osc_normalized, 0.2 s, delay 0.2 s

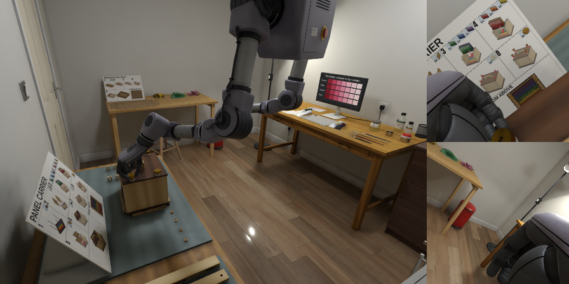R 463 -328 231, 17 -27 -95, 57 -76 32, 12, tips 15 34 124, 22 60 125, 5 61 126, -11 40 66, -27 38 60. L 348 499 194, 0 0 -100, -40 -92 0, 19, tips 15 -29 124, 22 -64 125, 5 -62 125, -12 -43 56, -28 -41 50. Base. Camera -397 884 669, 60 -70 -39, -75 -66 2

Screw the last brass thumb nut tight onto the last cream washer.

[0.000, 0.000, 0.000, 0.000, 0.000, 0.000, 0.75, 0.000, 0.000, 0.000, 0.000, 0.000, 0.000, 0.000, 0.000, 0.000, 0.000, 0.000, 0.000, 0.000, 0.000, 0.000, 0.011, 0.023, -0.004, 0.000, 0.000, 0.000, 0.55, 0.002, 0.007, -0.002, 0.000, 0.000, 0.000, 0.000, -0.007, -0.001, 0.000, 0.000, 0.000, 0.000, 0.000, 0.000, 0.000, 0.000, 0.000]
